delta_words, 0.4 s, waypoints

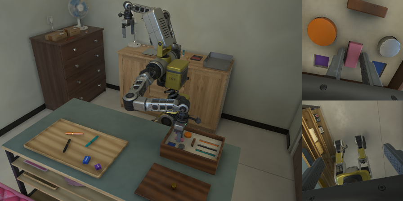R -158 501 1824, 0 100 0, 44 0 90, 110. L 188 840 1013, 0 100 0, -42 0 -91, 30. Base. Camera 1747, 2 51 86, 100 -4 0

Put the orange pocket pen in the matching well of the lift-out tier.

L left 19 up 25 away 3
